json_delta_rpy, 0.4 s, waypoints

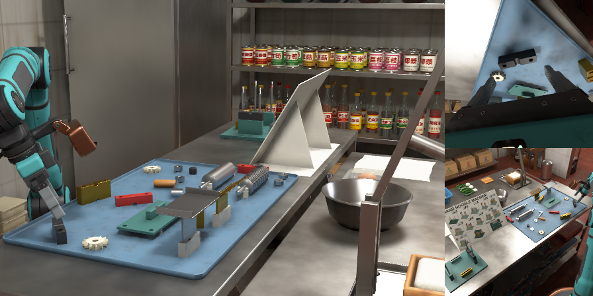R 650 -599 79, 28 32 -91, -75 67 0, 102. Base. Camera 1487 -1485 495, -44 87 -25, 89 45 0

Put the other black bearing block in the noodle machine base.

{"arm": {"position": {"x": -0.4, "y": 1.4, "z": -50.5}}}
